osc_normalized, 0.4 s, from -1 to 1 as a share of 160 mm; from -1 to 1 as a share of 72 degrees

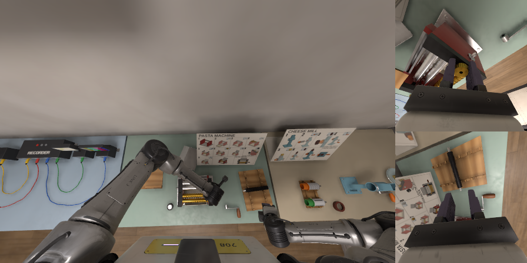R 88 -351 1105, 27 -28 -92, -96 -2 -28, 30. L 166 -75 1038, 0 0 -100, -84 -55 0, 25. Base. Head 0 69. Camera 216 0 1876, 36 0 -93, 0 -100 0

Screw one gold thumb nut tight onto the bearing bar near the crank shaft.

[0.000, 0.000, 0.000, 0.000, 0.000, 0.000, 0.36, 0.000, 0.000, 0.000, 0.000, -0.003, 0.000, 0.14, 0.000, 0.000, 0.000, 0.000, 0.000]
